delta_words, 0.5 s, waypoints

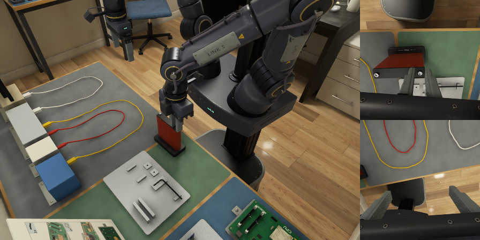R -211 462 793, 0 100 0, -57 0 82, 110. L -15 563 514, 0 100 0, 59 0 -81, 18. Base. Camera 699, -1 72 69, 100 1 0

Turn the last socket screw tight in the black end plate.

R left 1 tipaway 0 L up 57 open 1 B500500500
